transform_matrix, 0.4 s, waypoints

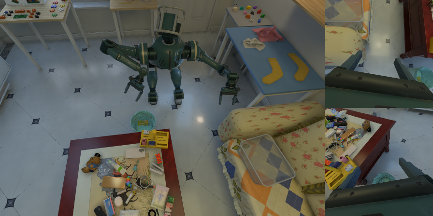R 410 -332 748, 52 -53 -67, -71 -71 1, 110. L 546 390 750, 57 -7 -82, -12 -99 0, 92. Base. Camera 1143 -203 1738, -52 8 -85, 11 99 3
right matrix: 0.476 -0.708 0.522 0.410 -0.471 -0.706 -0.529 -0.332 0.743 0.006 -0.669 0.748; gripper: 0.110
left matrix: 0.809 -0.123 0.574 0.546 -0.099 -0.992 -0.074 0.390 0.579 0.003 -0.815 0.750; gripper: 0.092
base: 0.000 0.000 0.000

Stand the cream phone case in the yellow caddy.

right matrix: 0.475 -0.708 0.522 0.410 -0.471 -0.706 -0.529 -0.332 0.743 0.006 -0.669 0.748
left matrix: 0.809 -0.124 0.575 0.546 -0.099 -0.992 -0.074 0.390 0.580 0.003 -0.815 0.751
base: 0.022 0.047 -0.169
